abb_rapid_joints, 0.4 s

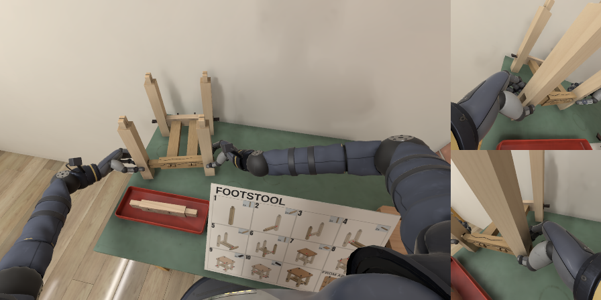R joints 52 41 -95 97 -7 -29 138, 544 -60 90, 14 70 -70, 98 -19 0, 30, tips 15 24 124, 24 68 125, 6 69 125, -10 42 56, -21 42 51. L joints 28 25 -21 51 109 -59 -23, 588 174 86, -17 -89 -42, -98 19 0, 30, tips 16 -24 124, 21 -69 125, 3 -69 125, -12 -69 121, -27 -64 109. Torso joints 755. Base. Head -14 54. Camera 123 -17 717, 58 -14 -81, -24 -97 0
T_ROB_R: MoveAbsJ [52.5,41.5,-94.9,96.8,-6.8,-29.4,138.1], vmax, fine, tool0;
T_ROB_R: g_MoveTo 29.8;
T_ROB_R: Set_thumb [14.8,23.7,124.2];
T_ROB_R: Set_index [24.3,68.4,125.3];
T_ROB_R: Set_middle [6.0,68.7,125.2];
T_ROB_R: Set_ring [-9.9,42.2,56.0];
T_ROB_R: Set_little [-21.5,41.6,50.7];
T_ROB_L: MoveAbsJ [27.6,24.9,-21.0,50.8,109.1,-59.1,-22.9], vmax, fine, tool0;
T_ROB_L: g_MoveTo 29.9;
T_ROB_L: Set_thumb [15.7,-24.1,124.1];
T_ROB_L: Set_index [20.7,-69.0,125.5];
T_ROB_L: Set_middle [3.2,-69.1,125.1];
T_ROB_L: Set_ring [-12.4,-68.7,121.4];
T_ROB_L: Set_little [-27.3,-64.5,109.4];
Set_torso [754.9];
Set_base [0.0,0.0,0.0];
Set_head [-13.6,53.6];

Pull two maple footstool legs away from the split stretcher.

T_ROB_R: MoveAbsJ [52.4,41.6,-94.8,97.0,-7.0,-29.4,138.1], vmax, fine, tool0;
T_ROB_R: g_MoveTo 14.9;
T_ROB_R: Set_thumb [19.9,57.8,111.2];
T_ROB_R: Set_index [21.8,49.9,119.4];
T_ROB_R: Set_middle [5.4,51.0,118.2];
T_ROB_R: Set_ring [-9.9,43.2,56.0];
T_ROB_R: Set_little [-20.9,41.0,51.4];
T_ROB_L: MoveAbsJ [28.0,25.2,-20.7,49.9,109.3,-59.9,-23.4], vmax, fine, tool0;
T_ROB_L: g_MoveTo 15.0;
T_ROB_L: Set_thumb [17.0,-57.2,112.1];
T_ROB_L: Set_index [20.2,-49.0,119.4];
T_ROB_L: Set_middle [4.2,-58.0,122.1];
T_ROB_L: Set_ring [-12.6,-63.2,120.3];
T_ROB_L: Set_little [-27.3,-64.4,109.4];
